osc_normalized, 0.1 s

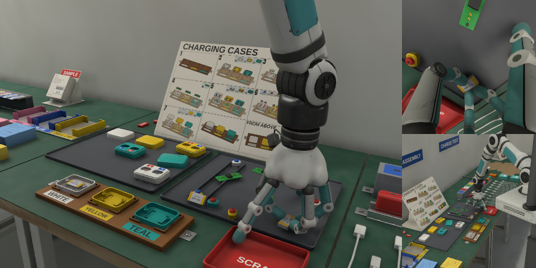R 580 -80 14, 0 0 -100, 17 -99 0, 19, tips 0 -18 133, 104 -34 137, 10 14 133, -9 14 133, -103 -34 137. Base. Camera 136 -395 370, 57 74 -35, 79 -61 2

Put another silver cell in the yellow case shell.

[-0.028, 0.033, 0.049, 0.000, 0.001, 0.063, 0.95, 0.000, 0.000, 0.000, 0.010, -0.004, -0.005, 0.000, 0.000, 0.000, 0.000, 0.000, 0.000, 0.000, 0.000, 0.000, 0.000, 0.000, 0.000]
